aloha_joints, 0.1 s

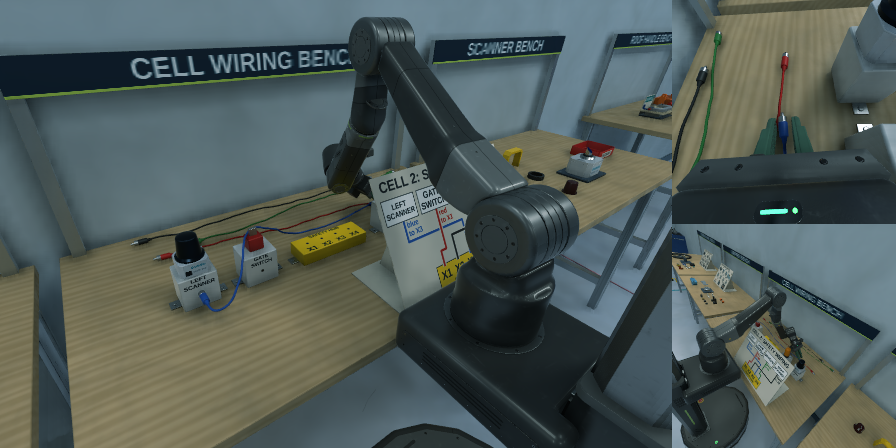R joints 4 66 83 -68 49 137, 636 -225 34, 5 -71 -71, -100 -7 0, 21. Torso joints 544. Base. Camera -154 504 553, 69 -51 -51, -59 -81 2
[0.077, 1.148, 1.451, -1.195, 0.853, 2.396, 0.19, 0.544, 0.000, 0.000, 0.000]

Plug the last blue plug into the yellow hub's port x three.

[0.076, 1.153, 1.450, -1.197, 0.852, 2.401, 0.19, 0.544, 0.000, 0.000, 0.000]
